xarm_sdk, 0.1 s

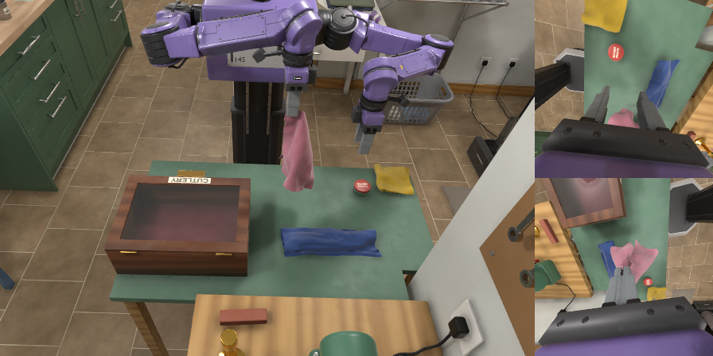R 441 89 361, 14 0 -99, -99 -1 -14, 3. L 409 298 231, 7 0 -100, 100 1 7, 49. Base. Camera 1200 9 931, -68 2 -73, -1 100 4
right.set_servo_cartesian([441.1, 88.5, 361.2, -171.9, -0.1, -89.5])
right.set_gripper_position(24)
left.set_servo_cartesian([409.2, 298.4, 231.4, 176.0, -0.1, 90.3])
left.set_gripper_position(440)
base.move(0.0, 0.0, 0.0)

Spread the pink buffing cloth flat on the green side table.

right.set_servo_cartesian([441.1, 88.3, 361.4, -171.9, -0.1, -89.5])
right.set_gripper_position(35)
left.set_servo_cartesian([409.1, 298.3, 231.4, 175.9, -0.2, 90.3])
